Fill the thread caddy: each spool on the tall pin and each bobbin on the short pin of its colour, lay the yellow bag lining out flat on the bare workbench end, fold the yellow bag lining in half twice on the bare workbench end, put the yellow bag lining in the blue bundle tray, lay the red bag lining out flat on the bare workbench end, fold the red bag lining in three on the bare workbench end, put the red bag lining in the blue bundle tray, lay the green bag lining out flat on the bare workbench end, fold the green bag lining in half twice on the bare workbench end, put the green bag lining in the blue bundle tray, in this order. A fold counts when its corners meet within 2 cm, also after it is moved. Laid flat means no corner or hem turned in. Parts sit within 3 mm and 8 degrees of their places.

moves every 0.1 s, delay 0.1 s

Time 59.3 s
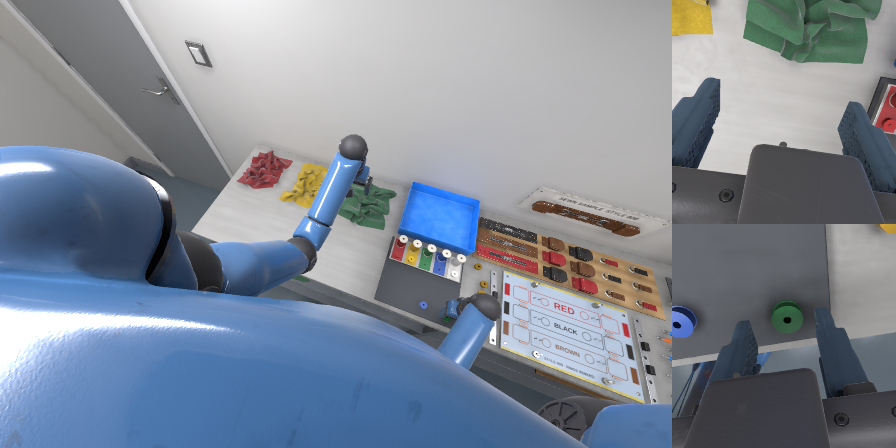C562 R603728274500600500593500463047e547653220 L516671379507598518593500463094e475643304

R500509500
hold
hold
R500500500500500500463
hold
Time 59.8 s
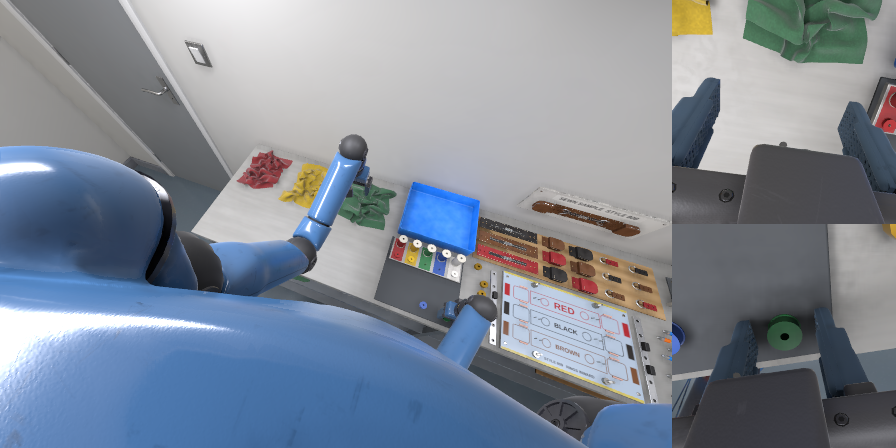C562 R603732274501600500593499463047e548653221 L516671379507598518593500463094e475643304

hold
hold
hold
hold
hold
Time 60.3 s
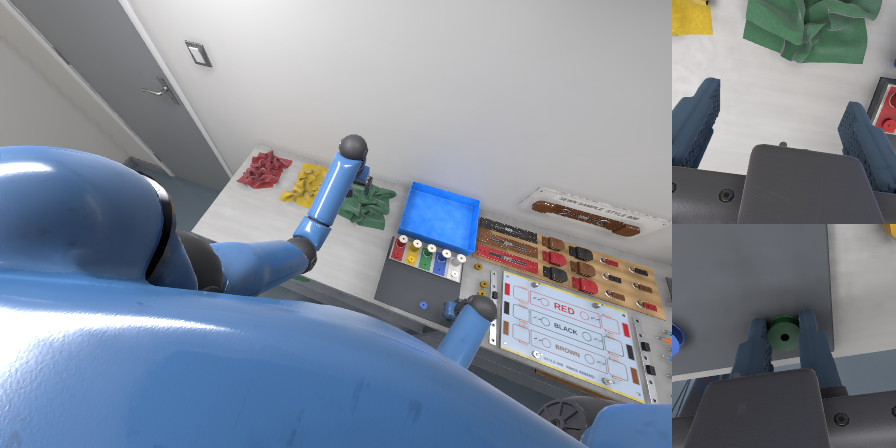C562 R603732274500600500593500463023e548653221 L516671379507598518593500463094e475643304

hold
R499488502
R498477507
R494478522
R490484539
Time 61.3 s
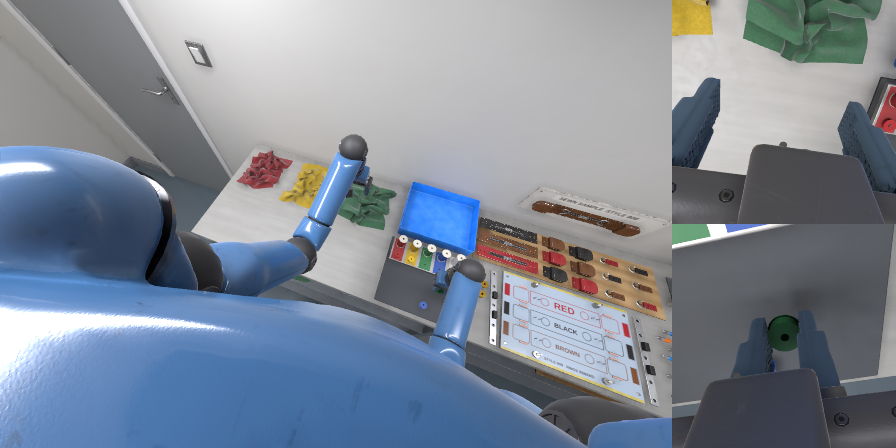C562 R596723304501600499593499463023e559653236 L516671379507598518593500463094e475643304

R488499549
R491499539
R493499527
R496500513
hold
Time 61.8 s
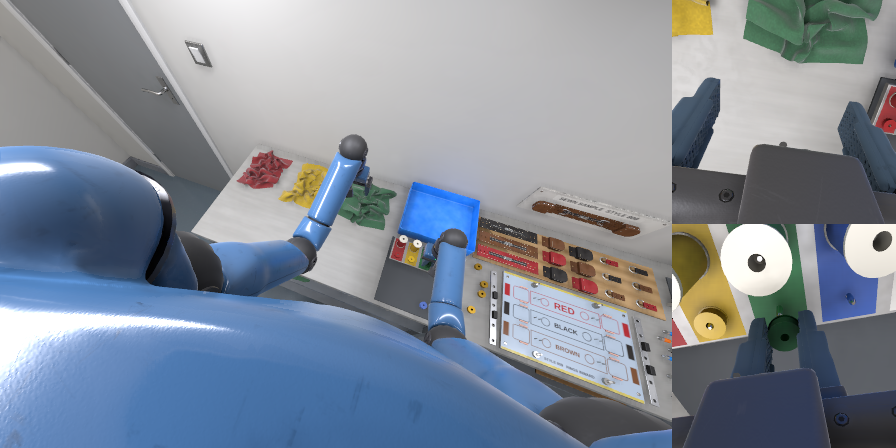C562 R591723325501600499593499463023e563649251 L516671379507598518593500463094e475643303

R500499499
hold
hold
hold
R501504500
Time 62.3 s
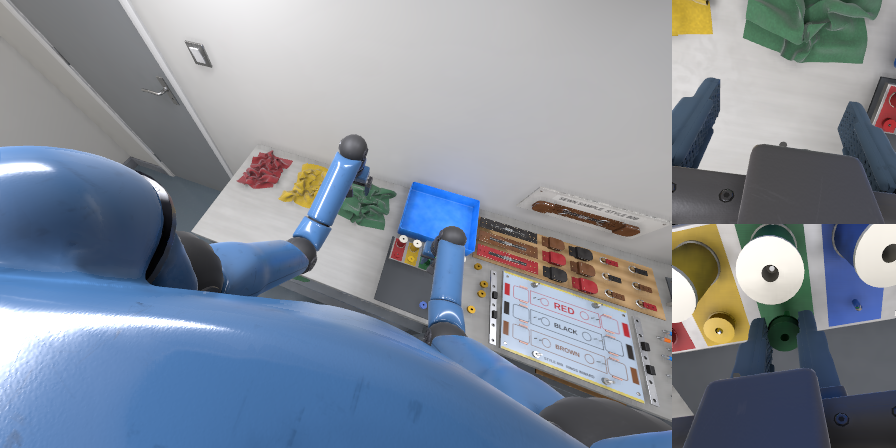C562 R591723325500600500593500463023e563649252 L516671379507598518593500463094e475643304

R502507499
R502508499
R501507500
R500508500
R500509500
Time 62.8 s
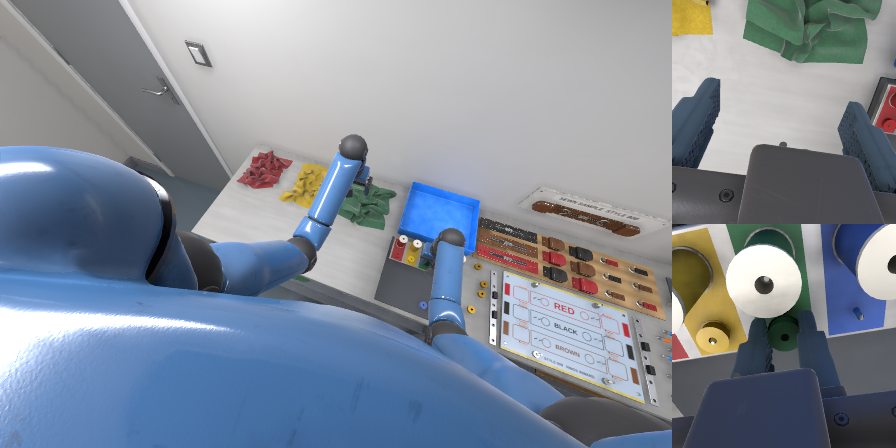C562 R592726325500600500593500463023e564649253 L516671379507598518593500463094e475643304

R500506500
hold
hold
R500500499500500500512
hold
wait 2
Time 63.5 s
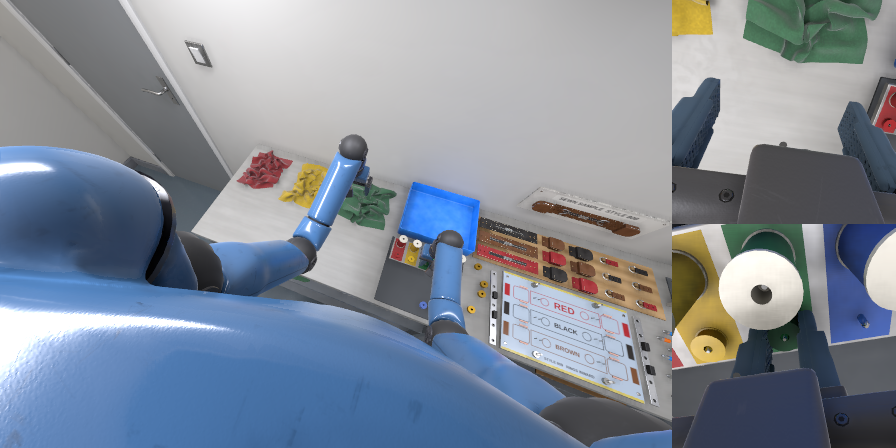C562 R592728325501600500593499463023e564649253 L516671379507598518593500463094e475643304

hold
hold
R500498500
R499488499
R498480495500500500504
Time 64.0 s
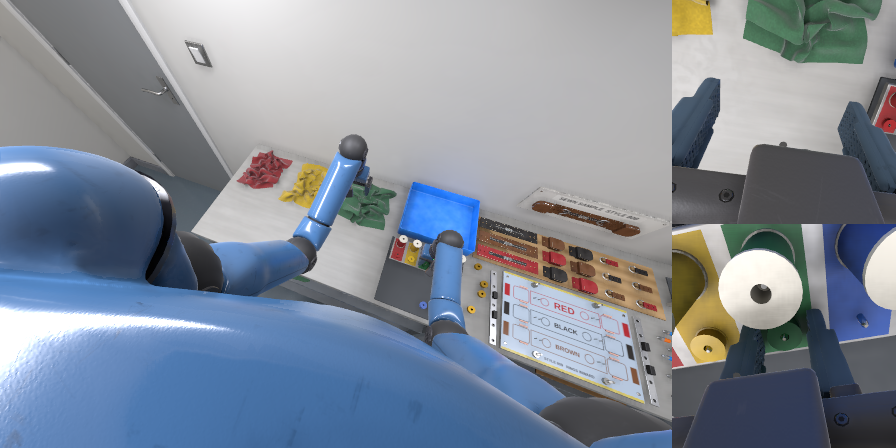C562 R591726325500600500593499463035e564649252 L516671379507598518593500463094e475643304

R495484477
R491493458500500500508
R489498449
R489500447500500500503
R489502447
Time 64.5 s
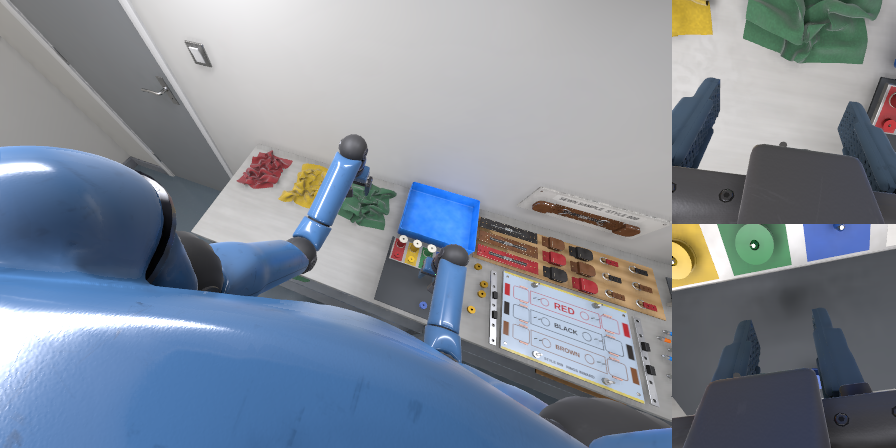C562 R587722304501600500593500463046e556653231 L516671379507598518593500463094e475643304

R489503451
R491504462
R494505474
R497504487
hold
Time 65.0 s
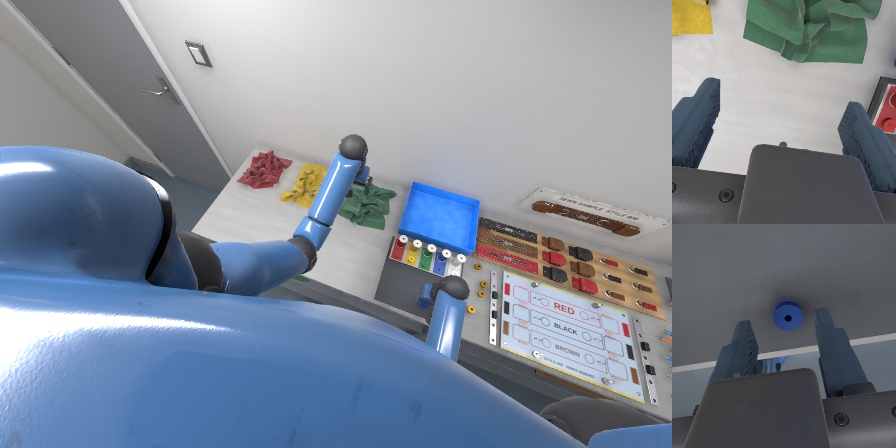C562 R583724286501600500593500463046e548652215 L517671379507598518593500463094e475643304

hold
hold
R501508499
R502516498
R502518499
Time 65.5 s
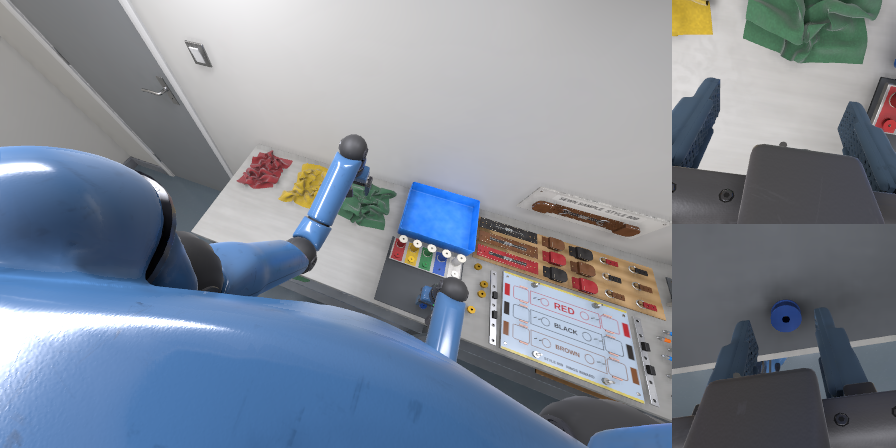C562 R583728286500600500593499463046e549652215 L516671379507598518593500463094e475643304

R501515500
R500509500
hold
hold
R500499500500500500464
hold
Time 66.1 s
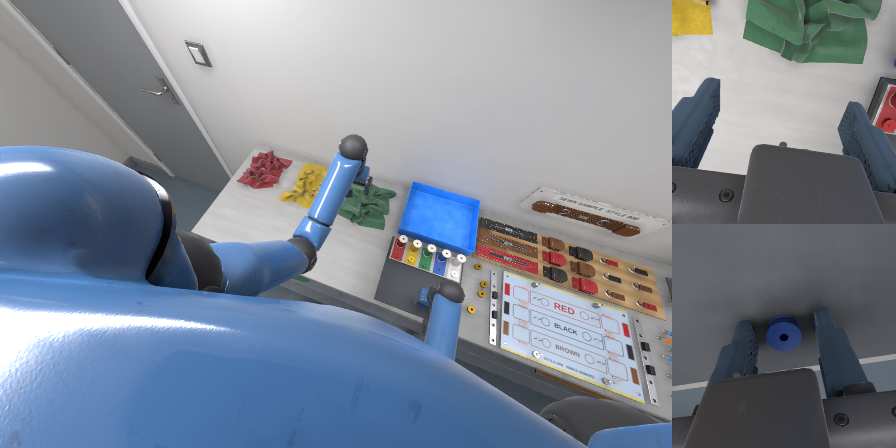C562 R583732286500600500593499463046e549652216 L516671379507598518593500463094e475643304

hold
hold
hold
R500500500
hold
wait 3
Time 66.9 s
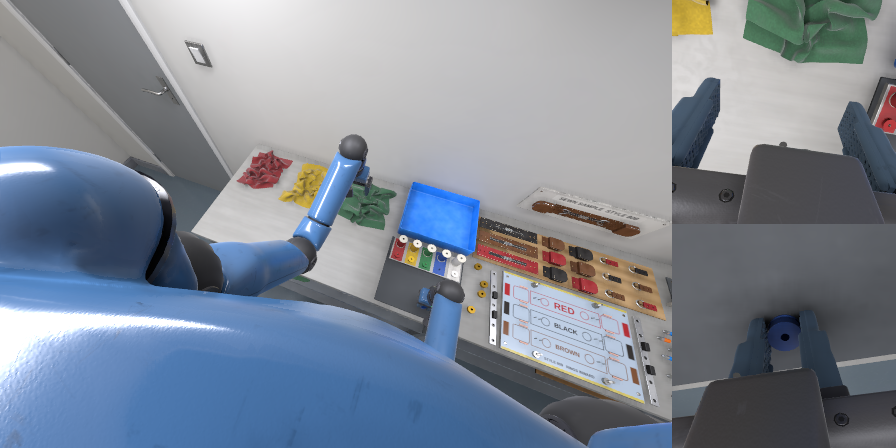C562 R583732286500600500593499463024e549652217 L516671379507598518593500463094e475643304

hold
hold
R501488502
R504478506
R512478520
R520483534
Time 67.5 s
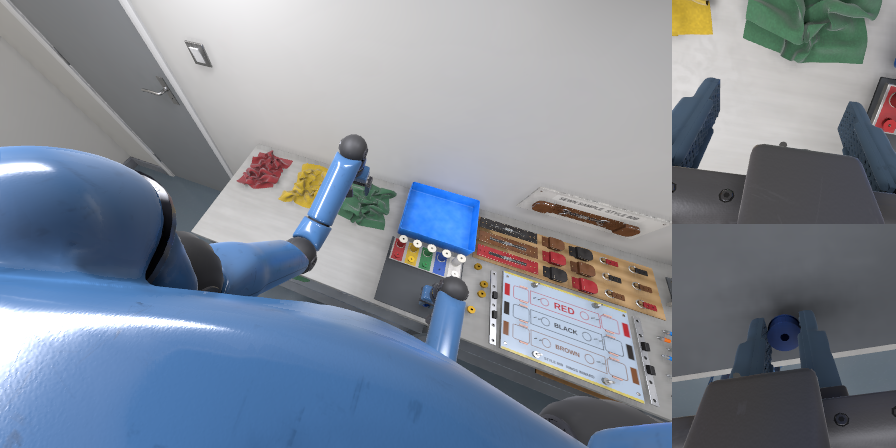C562 R587724292501600500593499463024e551653220 L517671379507598519593500463094e475643304

R525491542
R528497545
R528499546
R526499543
R520499533
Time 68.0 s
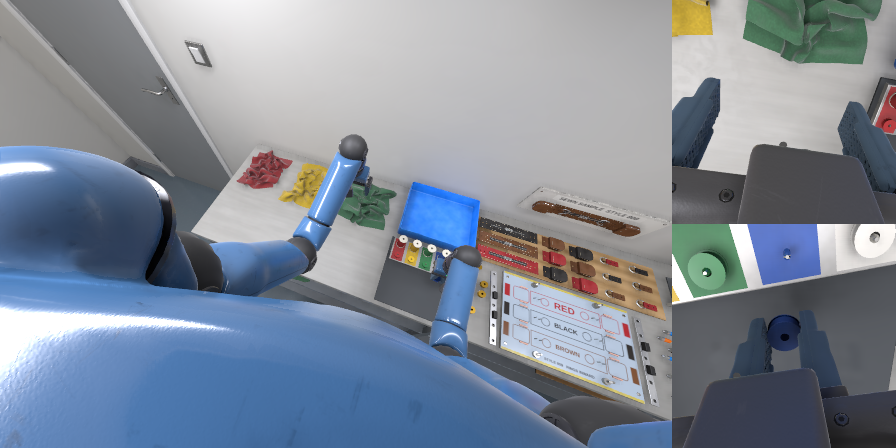C562 R600723313500600499593500463024e563651244 L516671379507598518593500463094e475643303

R514499522
R507499511
hold
hold
hold
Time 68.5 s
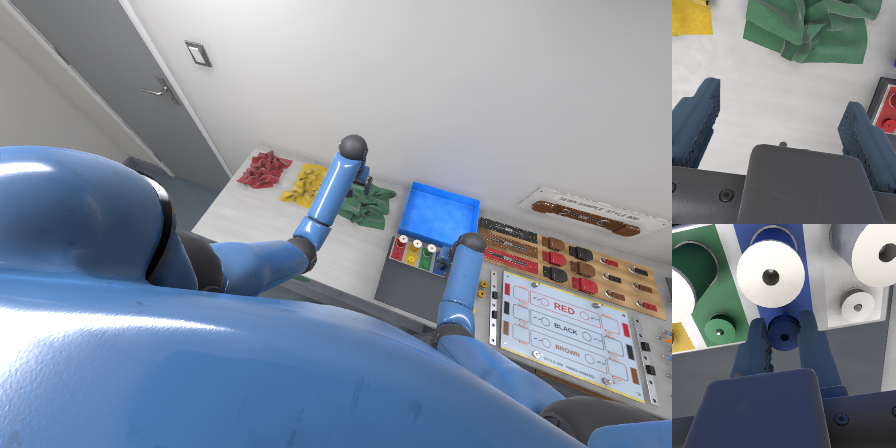C562 R605723320500600500593499463024e567649251 L516671379507598518593500463094e475643304

R500500500
R501502500
R501505500
R501507500
R501507500
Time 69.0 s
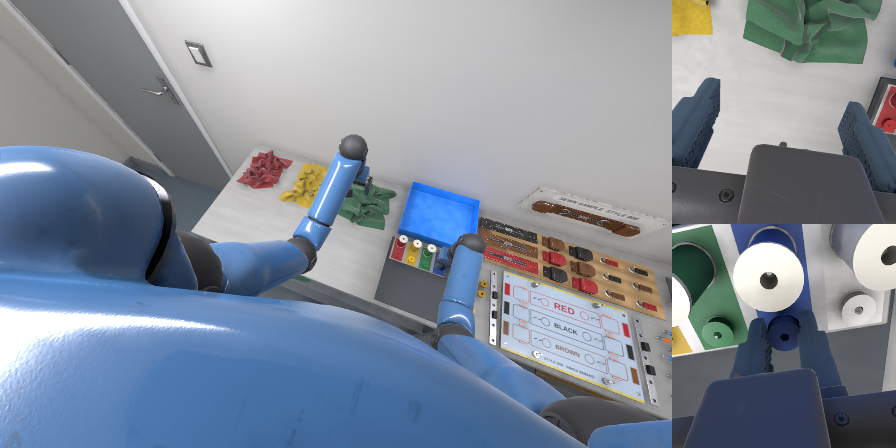C562 R605725320500600500593500463024e567649251 L516671379507598518593500463094e475643304

R500508500
R500509500
R500508499
hold
hold
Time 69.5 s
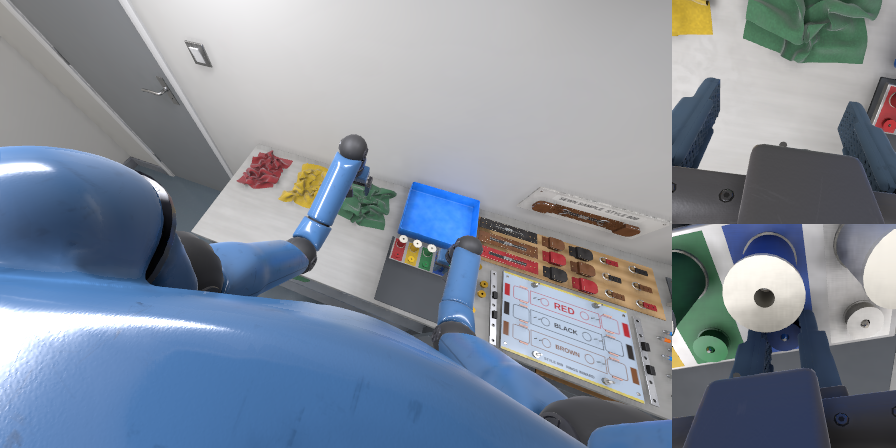C562 R605729320500600500593499463024e568649252 L516671379507598518593500463094e475643304

hold
R500500500500500500511
hold
hold
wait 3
R499493500
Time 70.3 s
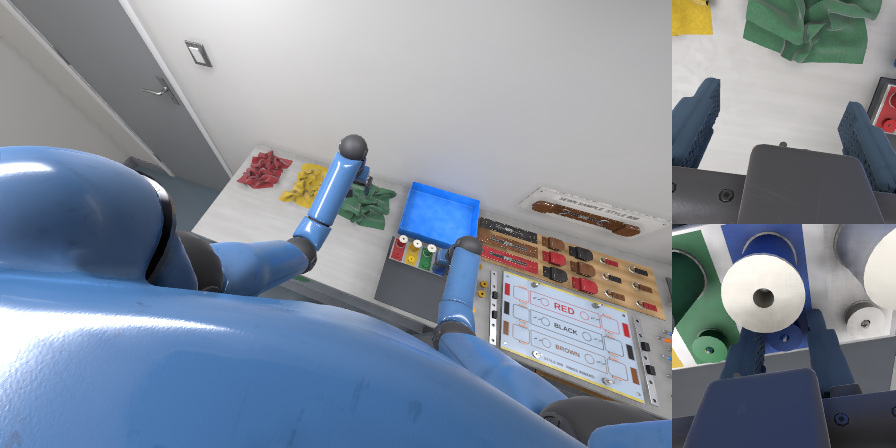C562 R605729320500600500593499463035e568649252 L516671379507598518593500463094e475643304

R499481500
R499467501500499500500 L500500500500502500460
R499454504500498500500 L501499501499506500460
R496453512500491500511 L503499503499511500460
R491461525499481500500 L505499505498515501500
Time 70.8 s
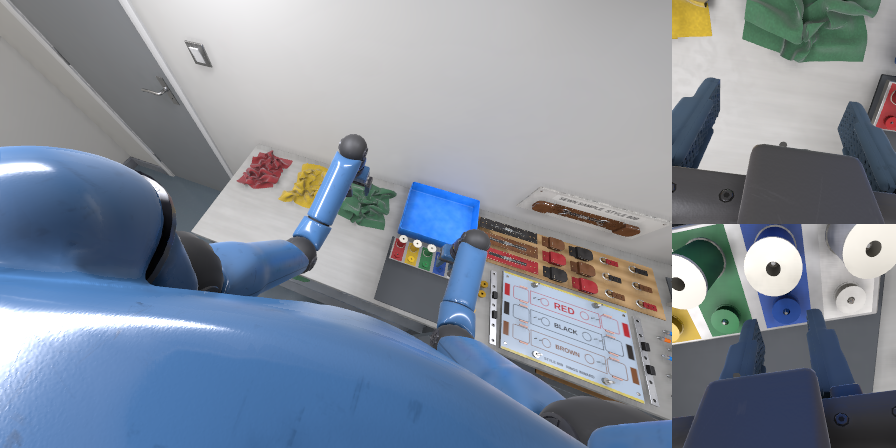C562 R604712321501600500594499466035e567649251 L517671380508598517590500457094e475642305

R489468535499474500500 L506499507498519502500
R488472538499471501500 L506499508498521502465
R487474537500471501500 L506499507498521501500
R487474537500472500500 L506499506498521501500
R487474536500472500500 L506498505498521502500
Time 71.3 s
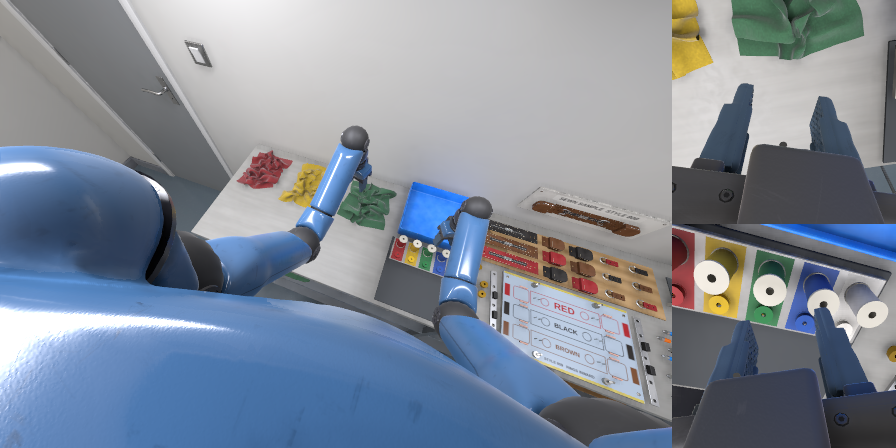C562 R598696340500600500599500516046e569642267 L520670383511599510569500427047e478638311

R487473536500472500500 L506497506498521502500
R488473537500472500500 L506498506499521502500
R488474538500471500500 L505499507499521503500
R488474537500471501500 L505499507499521503500
R487473537500472501500 L506498507499521502500
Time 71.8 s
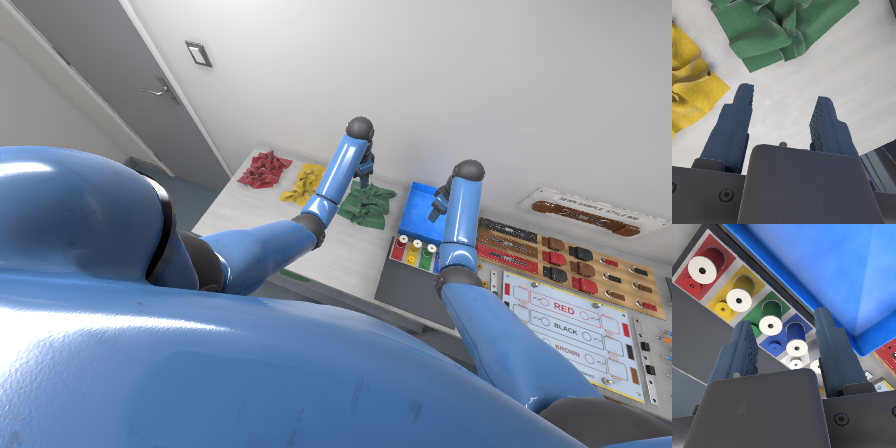C562 R591681361501600499575500566046e570629286 L523670387508600503534500406047e482632318

R488475534501474500500 L506498506500521502500
R489478530501476500500 L505498506500521502500
R492482524500481500500 L505498507500521503500
R494487517500487500500 L505498507501521503500
R497493509501493500500 L505499507501521502500
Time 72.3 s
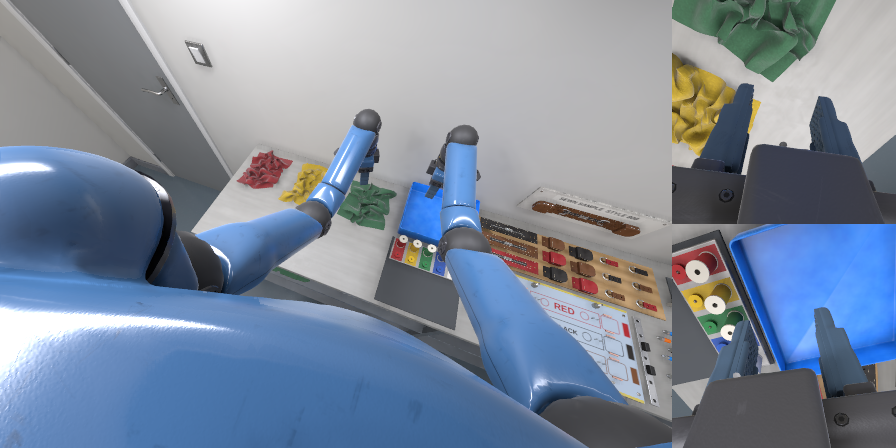C562 R586669378500600499539501592046e569614300 L527669391503600499490500401047e486626323

L505499507500520502500
R500499500500500500500 L504498505501516502500
L503498503501511502500
L502499502500507501500
hold
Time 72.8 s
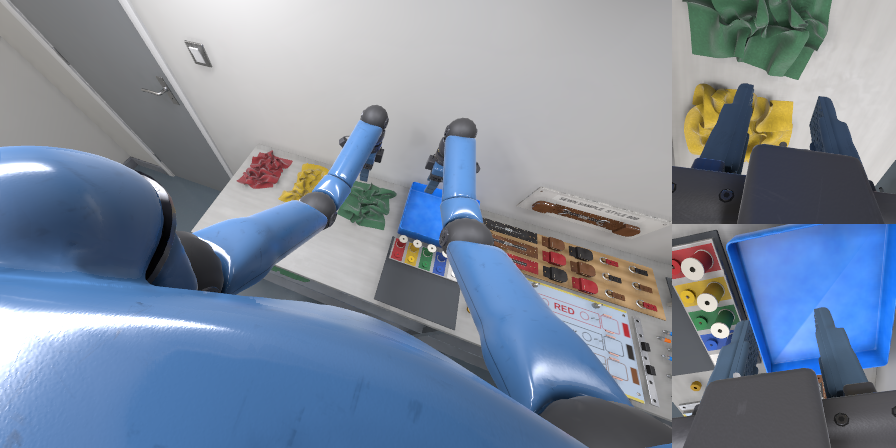C562 R585668379500600500537500593046e569614301 L529668394500600499464499407047e489622326

hold
hold
B500502500
B499506500
B497513500
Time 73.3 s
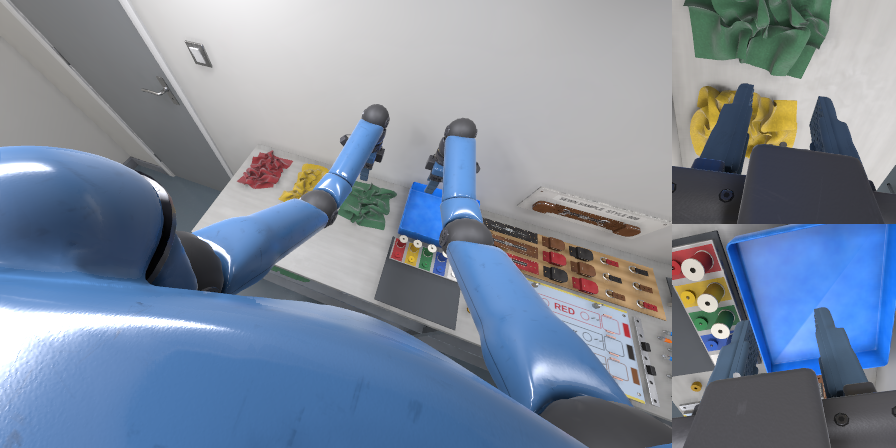C562 R585669379500600500537500593046e568614301 L528668394500600499463499407047e488622326

B495520500
B494527500
B493533500
B492539500
B491543500
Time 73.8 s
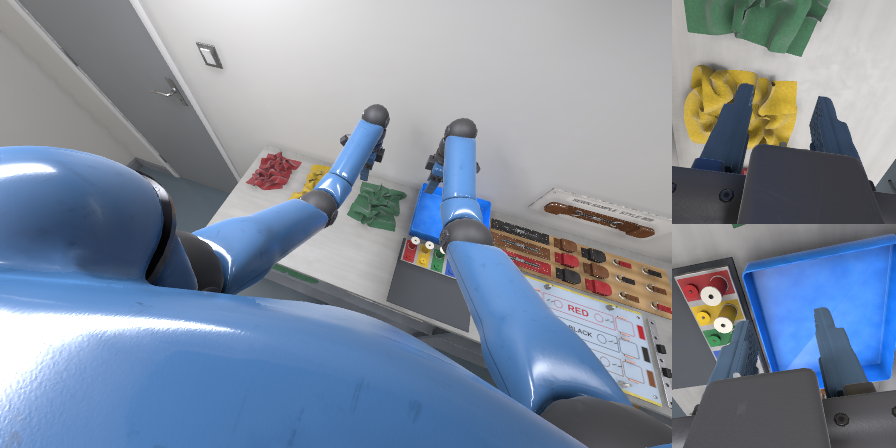C562 R585668379500600500537500593046e569614301 L529668394500600499463499407047e488622326

B491547500
B490550500
B489553500
B488554500
B488555500
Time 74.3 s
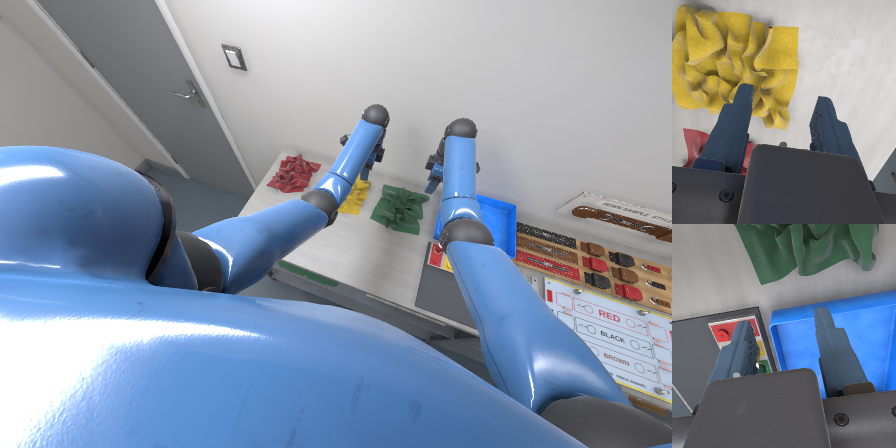C562 R585669379500600500537500593046e569614301 L529669394500600499463499407047e488622326

B488556500
B489556500
B489553500
B489550500
B490547500
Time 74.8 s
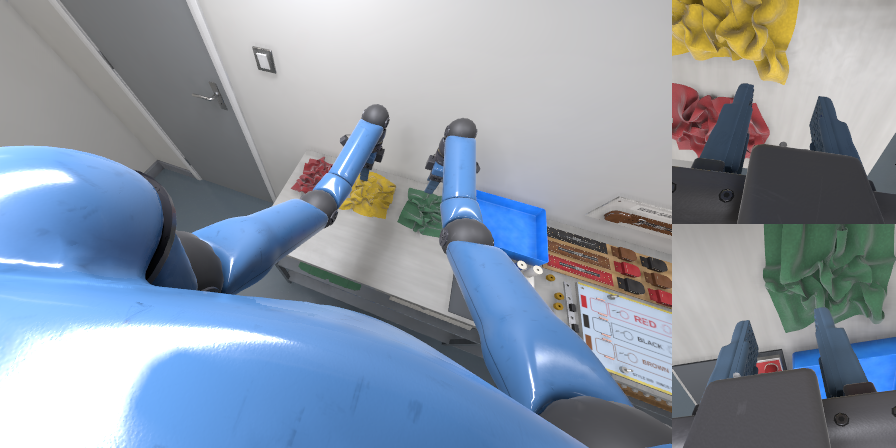C562 R586668379501600500537500593046e570614300 L529669394500600499463499407047e489622326

B491544500
B492539500
B493533500
B494528500
B495522500
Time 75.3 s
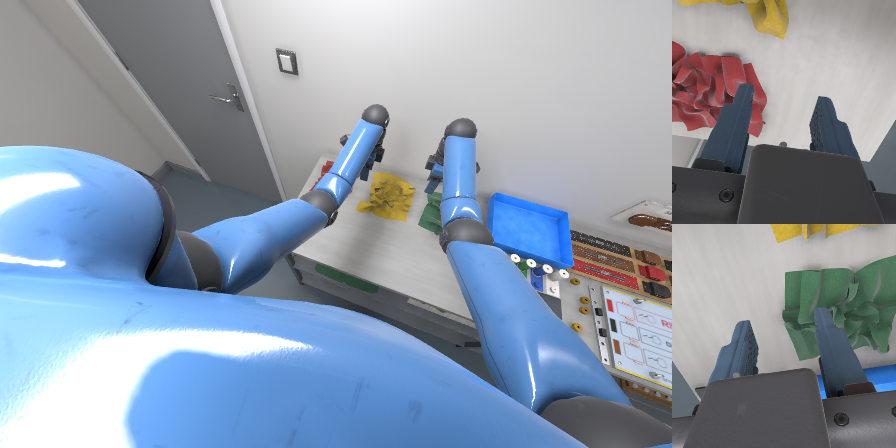C562 R586668379501600500537500593046e570614301 L529668394500600499463499407047e490622326

B497515500
B499508500
hold
hold
hold
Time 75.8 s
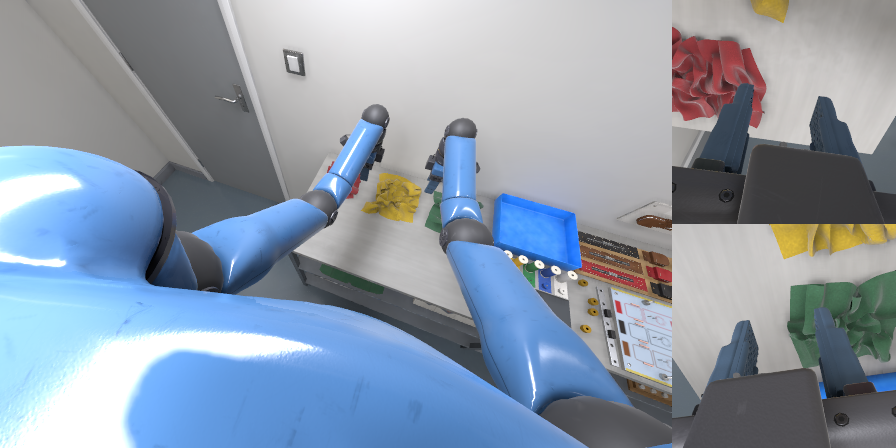C562 R585668379500600500537500593046e569614301 L529668394500600499463499407047e489622326

hold
hold
hold
R499500500 L499501500
R500504500e500505500 L500504500e500505500
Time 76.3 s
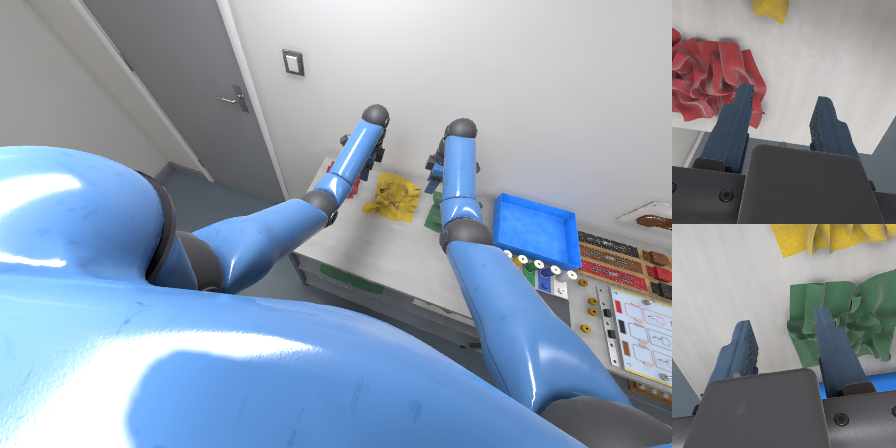C562 R586669379500600500537500593046e570614301 L529669394500600499463499407047e489622326

R501510500e500511500 L501510499e500511500
R501516499e500517500 L501515499e500517500
R501521500e500520500 L501520500e500519500
R500525500e500521500 L500525500e500521500
R499525500e500521500 L499525500e500521500
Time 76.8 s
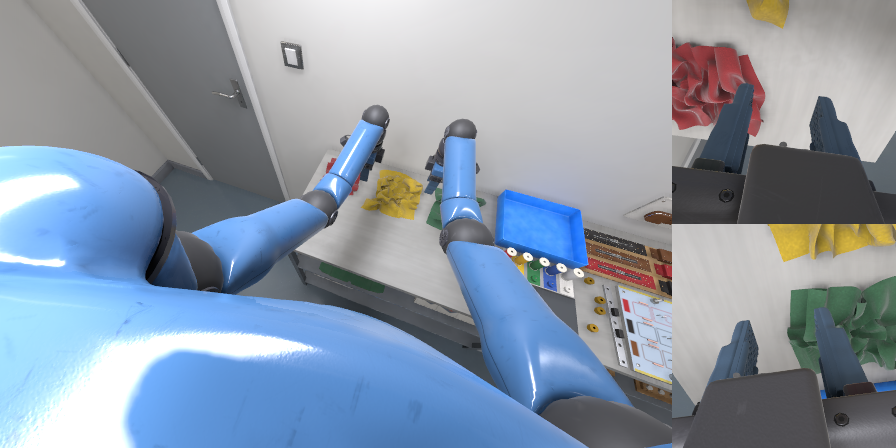C562 R585670379500600499537500593046e569614301 L529670394500600499463499407047e489622326

R499521500e500520500 L499522500e500521500
R500519500e500520500 L500519500e500520500
R500519500e500520500 L500519500e500520500
R500520499e500521500 L500520500e500521500
R500520499e500521500 L500521500e500521500
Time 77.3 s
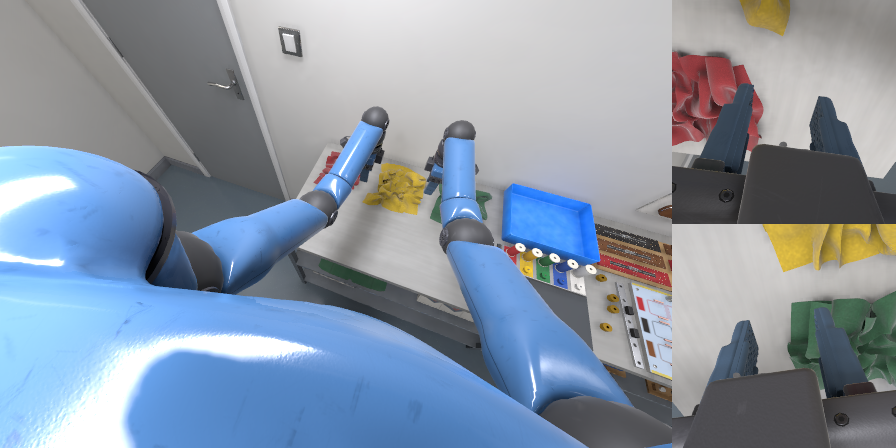C562 R585670379500600500537500593046e569614301 L529670394500600499463499407047e489622326

R500519500e500521500 L500519499e500521500
R500521500e500521500 L500520499e500521500
R500521500e500521500 L500521500e500521500
R500520499e500521500 L500520500e500521500
R500519500e500521500 L500519500e500521500
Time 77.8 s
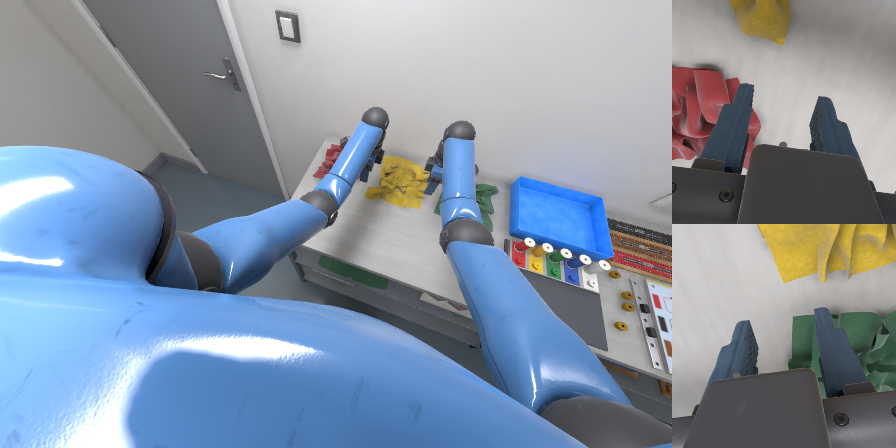C562 R586670379500600500537500593046e569614301 L529670394500600499463499407047e489622326

R500521500e500521500 L500521500e500521500
R500521500e500521500 L500521500e500521500
R500520499e500521500 L500520500e500521500
R500518499e500521500 L500518499e500521500
R500514500e500520500 L500514499e500520500
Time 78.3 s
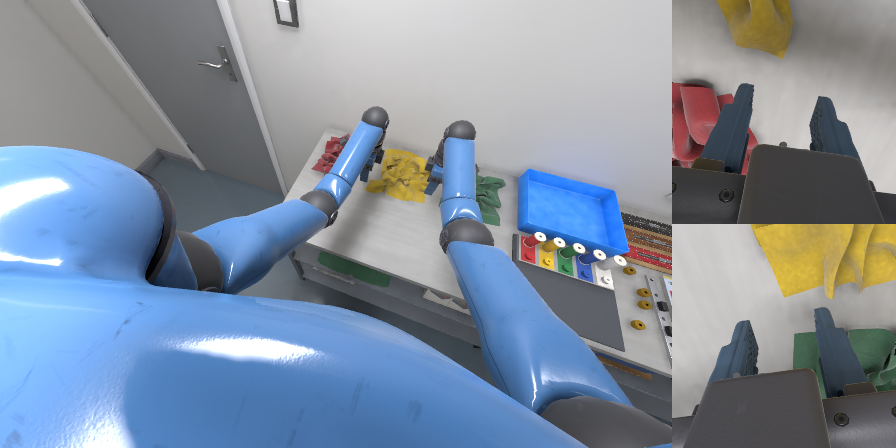C562 R586670379500600499537500593046e569613301 L529670394500600499463499407047e489621326

R499508500e500513500 L500508499e500513501
hold
hold
R500500499
hold
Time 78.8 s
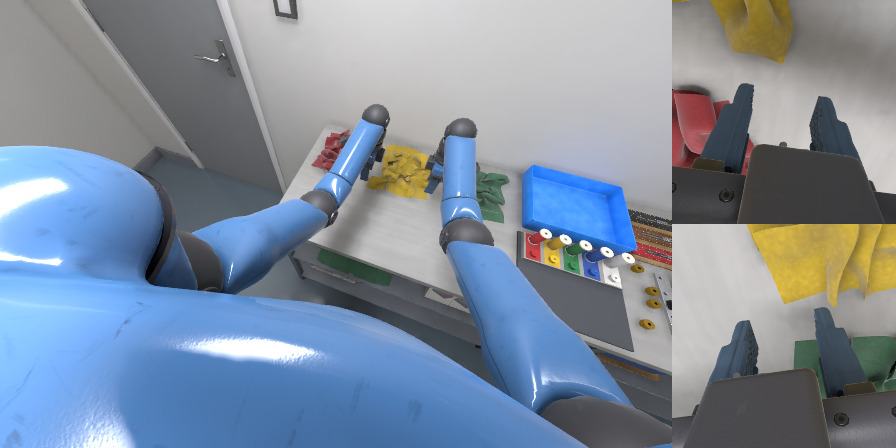C562 R585668379500600500537500593046e569614301 L529668394500600499463499407047e489622326

hold
R500501501504499499533 L501501501504500499533
R501501502508498497500 L502502503508500497500
R501502504513497495500 L504502503513501495500
R501502506519496493500 L507502505518501493500
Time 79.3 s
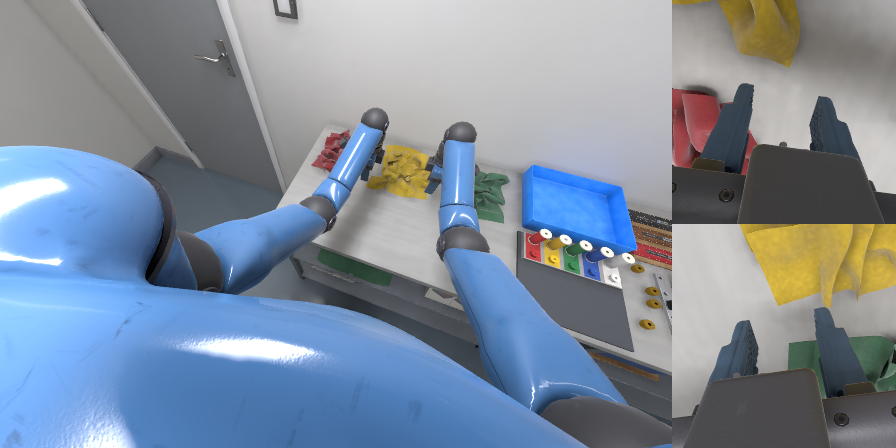C562 R586669380504599511534488593059e568621295 L530669395504599511463512408055e487627321

R501503507524494492500 L509502506523501491500
R501502508527493492500 L510502507527501489500
R501502508528494493500 L510502507528501489500
R501502508528494493500 L509502507527502489500
R501509509523495494500 L509508508522502491500
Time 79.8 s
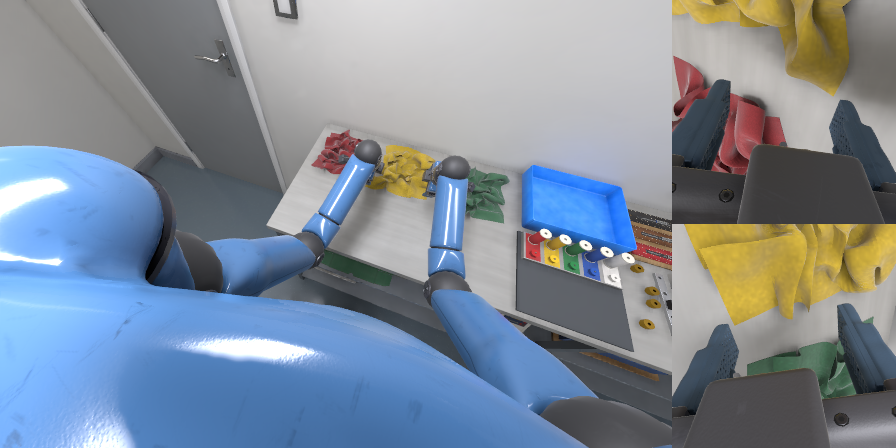C562 R587670384514580558519440578079e563640274 L535670399523580555468559426080e478642302

R501516511517496496500 L508516510516501493500
R502521510509498498500 L506521510508500496500
R502521506503500500500 L503522506
R501513494500502500500 L496513497
R501504479500503500500 L488505485500499500500
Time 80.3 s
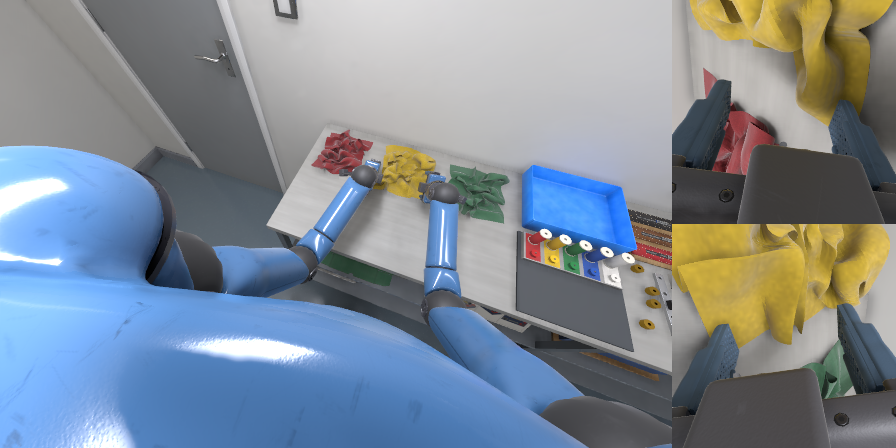C562 R587678387515569570514428568078e562643267 L537678402529570566472572436079e475645297

R500505463499505500500 L481505472
R499505453499507500500 L476505464499499501500
R497505448499507500500 L474506460499499501500
R495505447499506500500 L474505458
R492505447499505501500 L476505457499499501500
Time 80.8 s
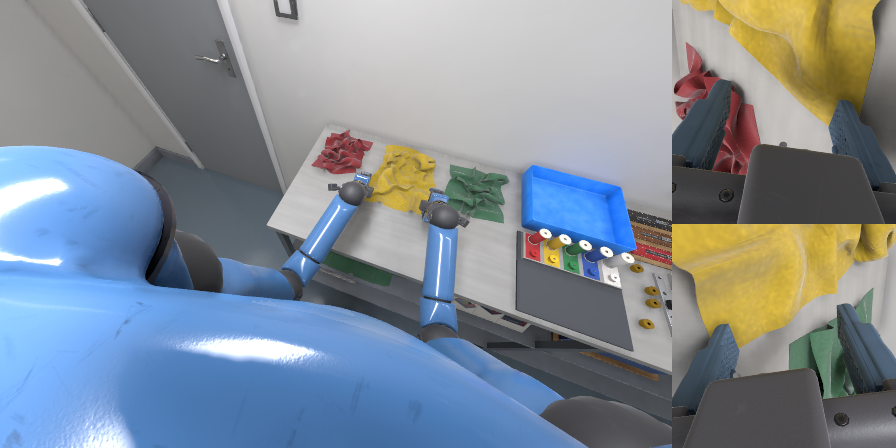C562 R586678363523569569521427565078e558651246 L525678383528569567473572436079e463652280

R490505447499504501500 L477505456
R488505447498503500500 L478505455499499501500
R486505448498502500500 L478505455
R484505448 L479505454
R484505449499501500500 L480505454
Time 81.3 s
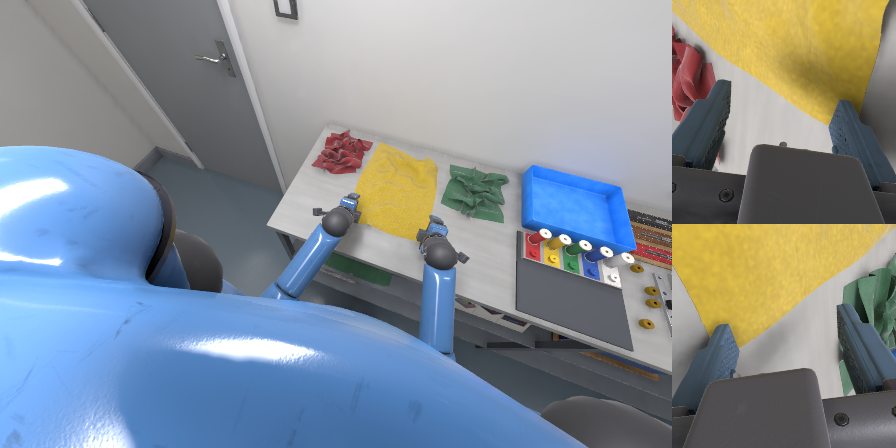C562 R579678335526569568525428564078e553653218 L514678359527569567474573436079e448653259

R483505451 L482505455
R484505454 L483505458
R487505463 L486505467
R491503475 L490504477
R495497486 L494497487
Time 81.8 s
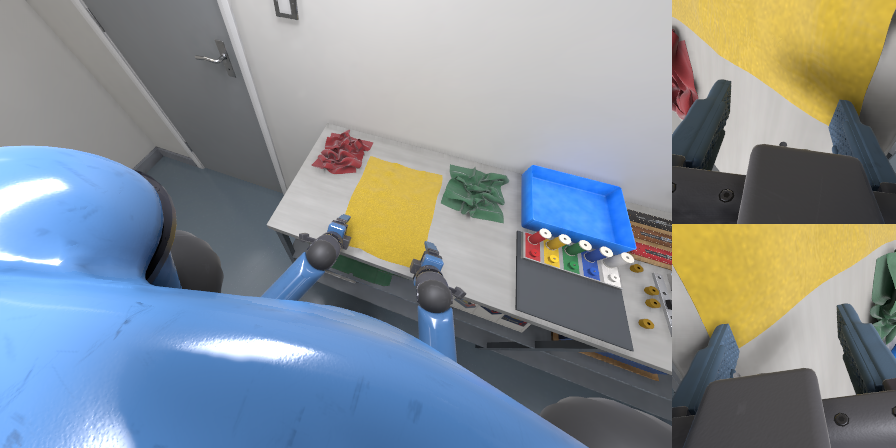C562 R571678314526569568525427564079e554648196 L506678340527569567474572436079e432648247

R497490491 L496490492
R494488484 L494488484
R490491473 L490492473
R490495473 L489495474
R493497481 L492497481
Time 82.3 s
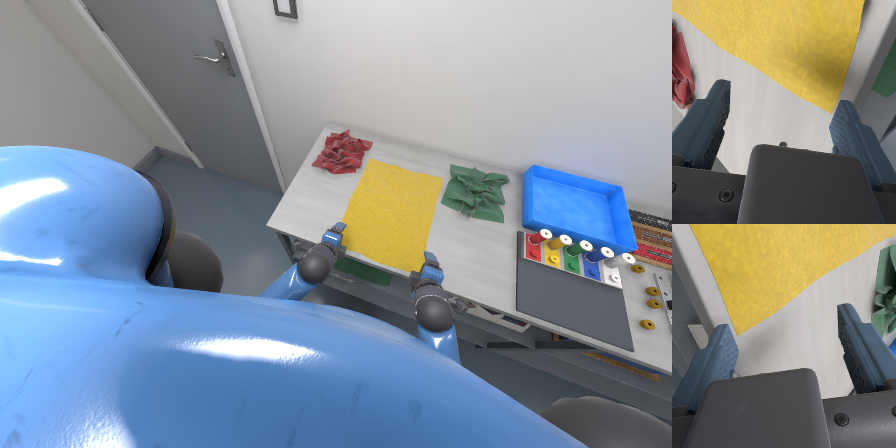C562 R567674304526570567525428565079e557643185 L502674330527570567474572436080e422644244

R497499491 L496500491
hold
hold
hold
hold
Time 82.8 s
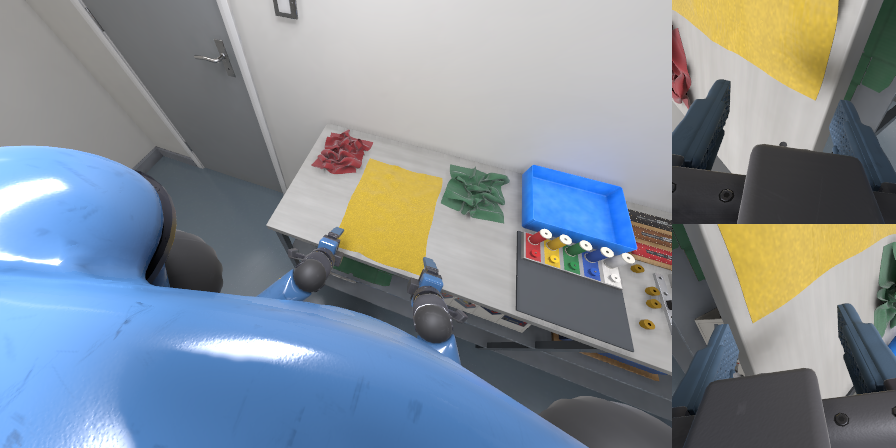C562 R566674301526570567525428565079e559642183 L500674327526570567474572435080e420643243

L500499499
hold
R500500500
hold
hold
